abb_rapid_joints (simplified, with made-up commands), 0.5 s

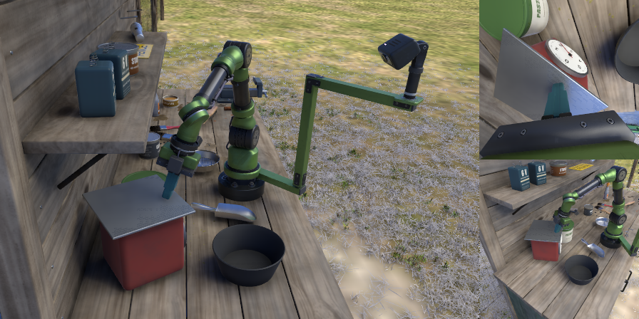R joints -16 14 3 97 -37 69 -22, 436 89 215, 26 -18 -95, -46 84 -28, 0. Camera 1062 781 774, -72 -54 -44, -62 78 5
MoveAbsJ [-16.2,14.1,2.6,97.4,-36.6,69.0,-22.4], v10, fine, tool0;
g_MoveTo 0.0;

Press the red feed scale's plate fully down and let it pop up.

MoveAbsJ [-16.3,14.3,2.6,98.2,-36.5,67.7,-21.4], v30, fine, tool0;
g_MoveTo 5.0;
